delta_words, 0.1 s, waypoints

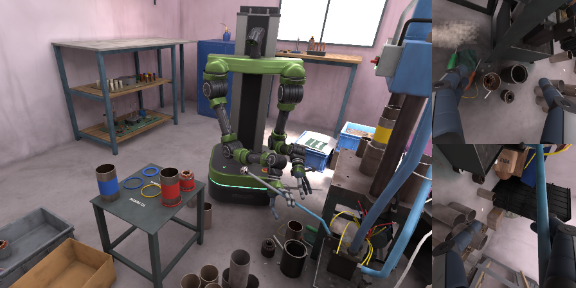R 319 730 835, 15 32 -94, 41 -88 -23, 84, tips 0 -48 146, 12 53 146, -12 53 145. L 485 775 1013, 26 79 -55, -53 -36 -77, 122, tips 0 70 145, 12 -69 147, -12 -69 147. Base. Camera 1119, 2 45 89, 100 -4 0

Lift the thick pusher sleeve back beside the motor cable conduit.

R left 5 down 16 away 2 tipaway 0 close 15t500500500i500493501m500491502 L right 40 down 60 away 83 tipaway 5 ccw 5 tipright 20 close 1i500501500m500501500 B500500500
